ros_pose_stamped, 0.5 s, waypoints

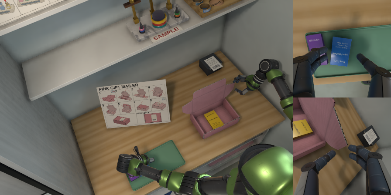R 638 -208 169, 60 31 -74, 77 -45 44, 32, tips 0 -25 145, 12 24 147, -12 24 146. L 509 492 64, 22 -3 -97, -17 -98 -1, 73, tips 0 46 145, 12 -44 147, -12 -45 147. Base. Camera 14 487 1411, 55 -13 -83, -42 -90 -14
right_pose: {position: {x: 0.6379, y: -0.2084, z: 0.1687}, orientation: {x: 0.773, y: 0.521, z: 0.359, w: 0.044}}
right_gripper: {position: 0.0318}
right_thumb: {thumb_x: 0.0000, thumb_y: -0.0249, thumb_z: 0.1451}
right_index: {index_x: 0.0115, index_y: 0.0239, index_z: 0.1467}
right_middle: {middle_x: -0.0115, middle_y: 0.0242, middle_z: 0.1463}
left_pose: {position: {x: 0.5087, y: 0.4916, z: 0.0642}, orientation: {x: 0.990, y: -0.088, z: 0.112, w: 0.003}}
left_gripper: {position: 0.0732}
left_thumb: {thumb_x: 0.0000, thumb_y: 0.0458, thumb_z: 0.1454}
left_index: {index_x: 0.0115, index_y: -0.0442, index_z: 0.1466}
left_middle: {middle_x: -0.0115, middle_y: -0.0448, middle_z: 0.1467}
base: {forward: 0.0000, left: 0.0000, turn_left: 0.000}

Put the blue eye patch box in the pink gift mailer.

right_pose: {position: {x: 0.6378, y: -0.2088, z: 0.1686}, orientation: {x: 0.773, y: 0.521, z: 0.360, w: 0.044}}
right_gripper: {position: 0.0321}
right_thumb: {thumb_x: 0.0000, thumb_y: -0.0251, thumb_z: 0.1451}
right_index: {index_x: 0.0115, index_y: 0.0239, index_z: 0.1461}
right_middle: {middle_x: -0.0115, middle_y: 0.0235, middle_z: 0.1460}
left_pose: {position: {x: 0.5128, y: 0.4928, z: 0.0603}, orientation: {x: 0.989, y: -0.096, z: 0.110, w: 0.002}}
left_gripper: {position: 0.0735}
left_thumb: {thumb_x: 0.0000, thumb_y: 0.0459, thumb_z: 0.1457}
left_index: {index_x: 0.0115, index_y: -0.0445, index_z: 0.1466}
left_middle: {middle_x: -0.0115, middle_y: -0.0448, middle_z: 0.1474}
base: {forward: -0.0001, left: 0.0001, turn_left: 0.000}
